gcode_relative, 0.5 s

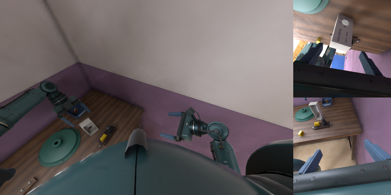R 327 -125 185, 44 71 -55, 87 -49 7, 110. L 420 347 148, -32 -48 -81, 83 -55 0, 95. Base. Camera 108 -6 640, 66 -5 -75, -7 -100 0

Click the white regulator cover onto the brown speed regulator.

T2 G91 G1 X9.5 Y12.0 Z-37.9 A-0.7 B0.3 C-8.8 S94.7
